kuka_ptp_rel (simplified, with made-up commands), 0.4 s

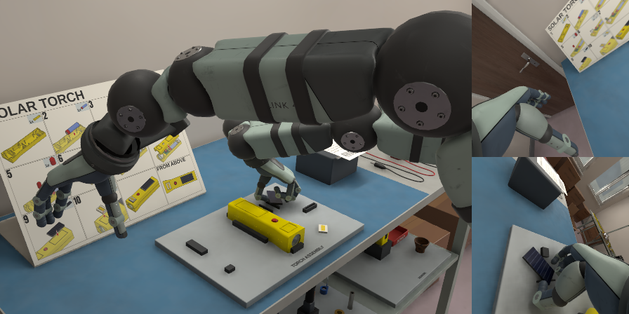R joints 97 -4 -18 36 57 -96 91, 539 -321 17, 3 7 -100, -90 -44 -5, 23, tips 13 15 90, 14 64 91, 5 37 63, -8 34 56. L joints 147 10 17 80 22 -29 -14, 633 203 242, 0 0 -100, -100 0 0, 81, tips 13 10 103, 18 -89 104, 3 -89 105, -11 -90 102. Torso joints 657. Base. Camera 258 658 602, 33 -84 -43, -93 -38 3

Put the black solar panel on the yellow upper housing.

R: PTP_REL {A1 0.01, A2 0.03, A3 0.13, A4 0.10, A5 0.16, A6 0.16, A7 -0.11}
R: GRIP(16.0)
R: SET_thumb({thumb_x 0.5, thumb_y 3.6, thumb_z 0.0})
R: SET_index({index_x 1.0, index_y -5.1, index_z 0.0})
